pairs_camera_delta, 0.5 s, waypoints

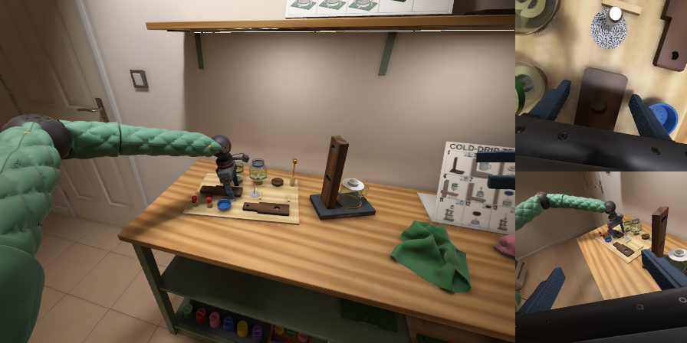R 408 -6 393, -80 -3 60, 56 -37 74, 110. L -101 78 967, 21 85 49, -13 52 -84, 84. Camera 599, 0 -86 -52

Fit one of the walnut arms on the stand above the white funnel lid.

R: position x=+0 y=+0 z=+0 | L: position x=+0 y=+0 z=+0 rotation rx=-0.1 ry=+0.0 rz=+0.0 grip=-37
